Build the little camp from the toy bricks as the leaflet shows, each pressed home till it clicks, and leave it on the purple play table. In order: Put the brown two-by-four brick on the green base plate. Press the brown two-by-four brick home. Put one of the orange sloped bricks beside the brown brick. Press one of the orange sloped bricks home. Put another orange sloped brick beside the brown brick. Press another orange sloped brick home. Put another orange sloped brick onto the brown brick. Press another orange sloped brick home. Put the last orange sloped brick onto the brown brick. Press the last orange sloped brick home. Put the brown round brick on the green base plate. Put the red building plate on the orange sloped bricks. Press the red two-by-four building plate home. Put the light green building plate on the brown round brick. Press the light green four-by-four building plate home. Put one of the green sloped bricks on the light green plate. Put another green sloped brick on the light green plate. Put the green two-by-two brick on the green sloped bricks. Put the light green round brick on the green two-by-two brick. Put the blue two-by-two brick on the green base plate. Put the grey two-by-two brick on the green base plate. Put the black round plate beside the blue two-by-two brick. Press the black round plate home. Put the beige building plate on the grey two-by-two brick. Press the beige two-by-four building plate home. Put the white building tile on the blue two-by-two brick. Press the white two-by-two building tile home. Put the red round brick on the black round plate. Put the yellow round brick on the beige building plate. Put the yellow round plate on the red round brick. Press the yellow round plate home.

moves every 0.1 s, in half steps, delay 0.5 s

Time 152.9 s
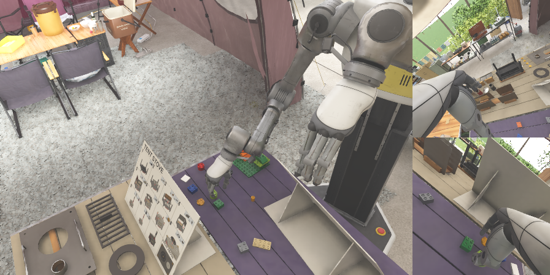C542 R493745443498600498420497440027t514520634i516581636m506547580r489543571e566698530 L545609356500600500568500573104t509510633i525388635m507387635r489387631e641586339

R499538492t500499500i499500500m500501500r500500501
R501528497500500500500t500499500i499500500m500500501r500500501
R503520501t500501501i500498501
R503516501t501507500i500494500m500500501
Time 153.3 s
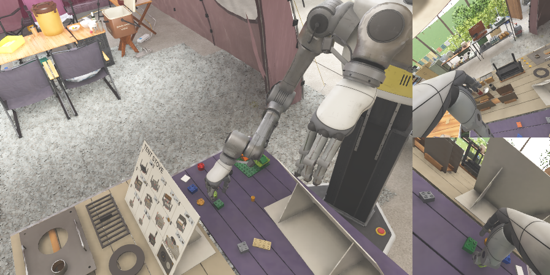C542 R492750440499600499421499439024t514523634i517579635m507547580r489543571e565698527 L545610355500600500568500573104t509510633i525388635m507387635r489387631e641586339

Rt501504500
Rt501504500i500494500
Rt500503499i501495499r500500499
Rt501510498i502489497m500500497r500500497
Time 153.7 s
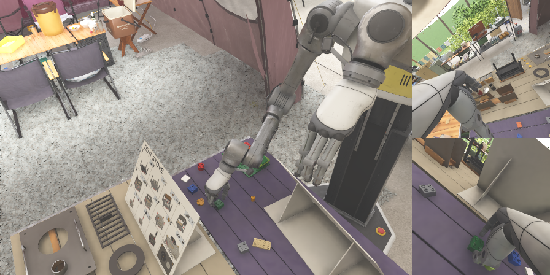C542 R492758438500600500421499439022t514524634i516577635m507547580r489543571e565699523 L545610355500600500568500573104t509510633i525388635m506387635r489387631e641586339

Rt501516496i502484495
Rt502517495m500500496r500500497
Rt502518495i502484495m500500497r500500497
Rt501517495m500500497r500500497
